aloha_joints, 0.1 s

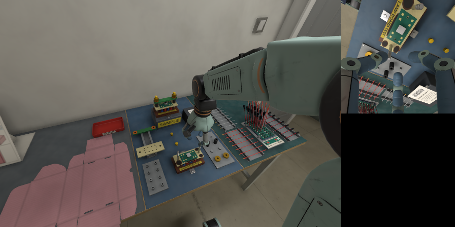R joints 7 -3 116 1 54 -8, 363 -46 150, 2 -2 -100, 100 2 2, 40, tips 0 -28 147, 24 14 146, -24 14 147. Torso joints 153. Base. Camera 61 182 611, 70 -26 -66, -34 -94 0
[0.119, -0.052, 2.025, 0.009, 0.951, -0.139, 0.28, 0.000, -0.028, 0.147, 0.024, 0.014, 0.146, -0.024, 0.014, 0.147, 0.153, 0.000, 0.000, 0.000]

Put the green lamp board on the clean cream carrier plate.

[0.041, -0.063, 2.071, 0.003, 0.923, -0.058, 0.29, 0.000, -0.028, 0.147, 0.025, 0.015, 0.146, -0.025, 0.014, 0.147, 0.153, 0.000, 0.000, 0.000]
